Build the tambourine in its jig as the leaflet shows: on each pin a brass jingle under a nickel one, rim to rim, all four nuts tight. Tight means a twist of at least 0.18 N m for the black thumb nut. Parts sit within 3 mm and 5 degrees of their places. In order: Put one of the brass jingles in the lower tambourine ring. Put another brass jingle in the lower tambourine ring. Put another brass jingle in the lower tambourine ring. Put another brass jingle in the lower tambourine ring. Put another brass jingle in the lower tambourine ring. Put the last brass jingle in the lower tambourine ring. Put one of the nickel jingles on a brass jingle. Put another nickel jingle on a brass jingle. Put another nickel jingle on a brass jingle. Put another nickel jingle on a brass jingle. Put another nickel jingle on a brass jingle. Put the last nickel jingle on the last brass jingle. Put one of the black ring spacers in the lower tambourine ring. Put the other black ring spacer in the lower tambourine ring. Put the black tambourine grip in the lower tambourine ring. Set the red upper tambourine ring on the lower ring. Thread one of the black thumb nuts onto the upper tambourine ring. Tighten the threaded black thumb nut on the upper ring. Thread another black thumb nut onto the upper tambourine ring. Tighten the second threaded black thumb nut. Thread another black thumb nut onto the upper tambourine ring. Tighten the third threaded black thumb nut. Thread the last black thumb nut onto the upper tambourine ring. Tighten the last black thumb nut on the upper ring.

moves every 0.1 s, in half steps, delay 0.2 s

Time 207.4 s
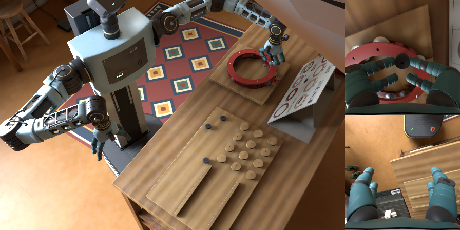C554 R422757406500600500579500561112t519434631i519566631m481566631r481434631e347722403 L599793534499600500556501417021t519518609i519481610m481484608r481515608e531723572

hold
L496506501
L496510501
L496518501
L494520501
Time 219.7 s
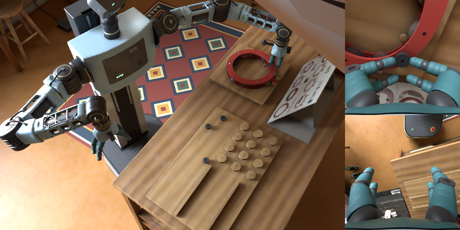C554 R422757406500600500579500561112t519434631i519566631m481566631r481434631e347722403 L606797533498600500556501583021t519519609i519482609m481486607r481515607e535732565

L470500496500664500500i500504498m500499500r500501500
L470500500500662500500i500503498
L475500505500626500500
L483500506498578500500
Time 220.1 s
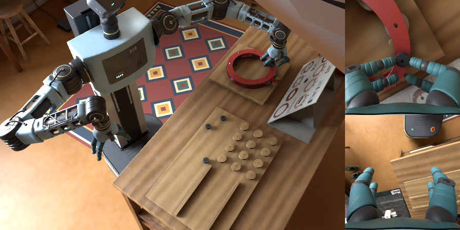C554 R422757406500600500579500561112t519434631i519566631m481566631r481434631e347722403 L602797531499600501600501509021t519519609i519481609m481485607r481515607e534730567

Li500505497m500501500
Lr500499500
L495500503
hold
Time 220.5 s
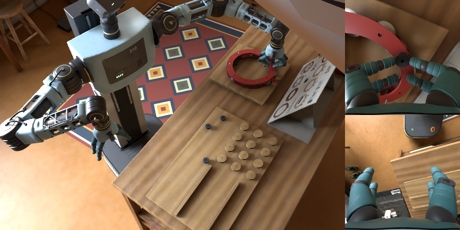C554 R422757406500600500579500561112t519434631i519566631m481566631r481434631e347722403 L600797532499600501594501466021t519519609i519481609m481485607r481515607e533728569

Li500504498
Lt500499500i500502499
Lt500501500i500499500m500499500r500501500
Lt500503500i500497500m500497500r500503500
Lt500505500i500495500m500495500r500506500
Lt500506501i500494501m500491502r500508502
Lt500503501i500496501r500507502
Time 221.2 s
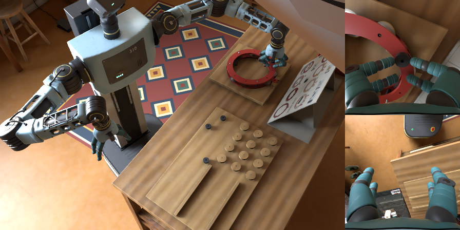C554 R422757406500600500579500561112t519434631i519566631m481566631r481434631e347722403 L601797532499600500594501465025t519521609i519479609m481484607r481516607e533728569

Lt500501500i500498500m500494502
L494500501500498500500r500503501
L500498502500460500500
L508496501500412500500
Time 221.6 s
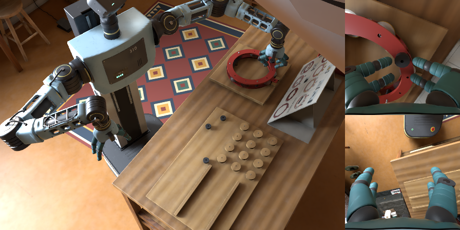C554 R422757406500600500579500561112t519434631i519566631m481566631r481434631e347722403 L601797532499600500594501465033t519525610i519475609m481476609r481523609e533728569

L516496504500368500500
L517498506502346498500
L517498510502338498500
L514500516502336498500e517520464
